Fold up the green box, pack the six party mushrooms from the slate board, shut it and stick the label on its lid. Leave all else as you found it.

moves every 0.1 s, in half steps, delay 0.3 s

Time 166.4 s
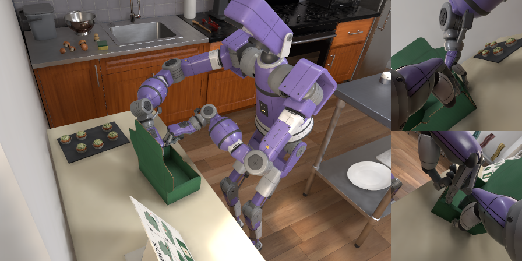C537 R468725500499600502554502416005t514536623i520556624m504557624r488559620e481665584 L479713506459589483581545538000t521456580i517452624m506456575r490460566e567699467

Rt500499500i500503500m500503500r500503500
Rt501499500r500501500
Rt501499500r500499500 Li500505498
hold
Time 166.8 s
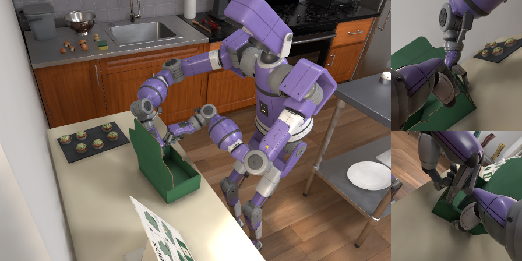C537 R468725500499600502554502416010t514533624i520558624m504559624r488561620e481665584 L479713506459589483581545538000t521456580i517451625m506456575r490460566e567699467

L500538496
Rt500499500i500502500m500501500r500501501
Ri501503501m500502501r500502501
Rt500498501m500502501r500502501
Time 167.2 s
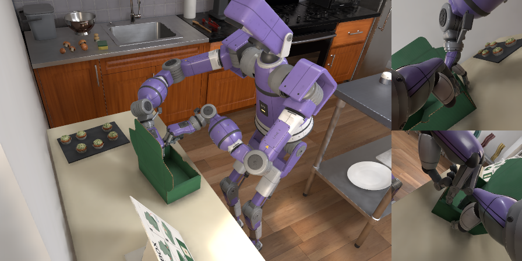C537 R468725500499600502554502416012t515533624i520559624m504560624r488561620e481665584 L479713506459589483581545538000t521456580i517452624m506456575r490460566e567699467

Rm500502501r500502501
hold
Ri500501500
hold
Rt501498500i500502500m500502500r500502500
Rt501492500i500508500m500508500r500508500 L500532496
Rt500491500i500508500m500509500r500509500 L500526496i500504499
L501520497
L501512497i500503499e496496495
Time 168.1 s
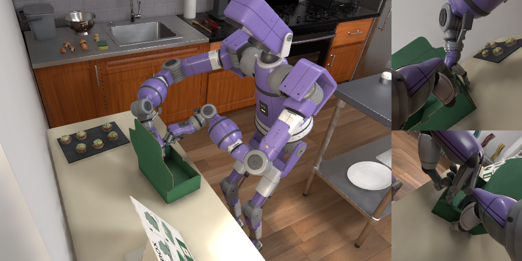C537 R468725500499600502554502416020t515529625i521564625m504564625r488565622e481665584 L479713506459589483581545538000t521456580i517452624m506456575r490460566e567699467

L501504497
L499496498
L499486498
L500480500
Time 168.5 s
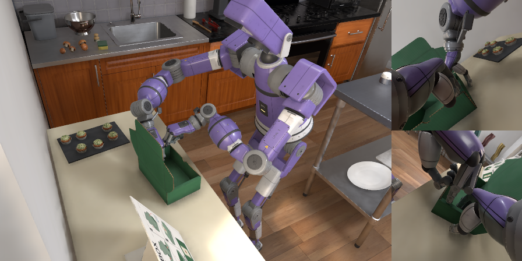C537 R468725500499600502554502416035t515522625i521571625m504572625r488573622e481665584 L479713506461590483582543538000t521456580i517452625m506456575r490460566e566698466

L500486500i500499500
Li500498501
hold
hold
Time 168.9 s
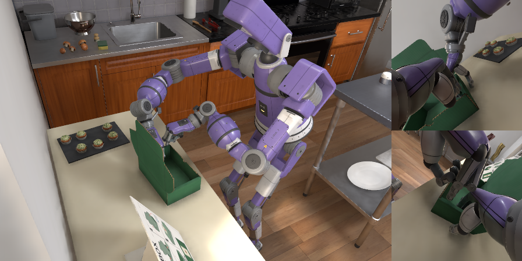C537 R468725500499600502554502416036t515521625i521571625m504572625r488573622e481665584 L479710506462591483583542538000t521456580i518455624m506456575r490460566e565697467

Li500499500
hold
R503504501
R505504502
hold
